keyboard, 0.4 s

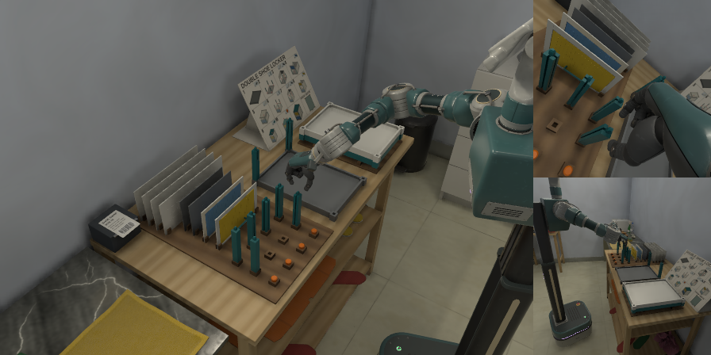R 104 1028 1196, 0 100 0, -83 0 56, 23, tips 15 21 124, 15 74 125, 6 43 74, -10 40 66, -22 39 59. Base. Camera 2010, 0 64 77, 100 0 0

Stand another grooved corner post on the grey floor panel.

> a1 f16
